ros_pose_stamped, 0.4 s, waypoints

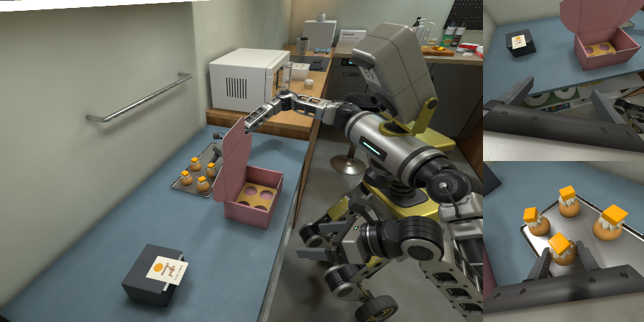R 603 -297 30, 69 30 -66, 40 -92 0, 49. L 428 220 175, 55 -59 -59, -81 -54 -22, 110. Base. Camera 674 509 651, -20 -79 -58, -97 26 -2
right_pose: {position: {x: 0.6027, y: -0.2968, z: 0.0301}, orientation: {x: -0.891, y: -0.186, z: -0.405, w: 0.086}}
right_gripper: {position: 0.0488}
left_pose: {position: {x: 0.4279, y: 0.2200, z: 0.1751}, orientation: {x: 0.761, y: -0.467, z: 0.435, w: 0.120}}
left_gripper: {position: 0.1100}
base: {forward: 0.0000, left: 0.0000, turn_left: 0.000}

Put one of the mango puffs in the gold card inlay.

right_pose: {position: {x: 0.5793, y: -0.2875, z: 0.1693}, orientation: {x: -0.898, y: -0.173, z: -0.396, w: 0.077}}
right_gripper: {position: 0.0483}
left_pose: {position: {x: 0.4277, y: 0.2202, z: 0.1752}, orientation: {x: 0.761, y: -0.467, z: 0.435, w: 0.120}}
base: {forward: -0.0003, left: 0.0000, turn_left: 0.000}
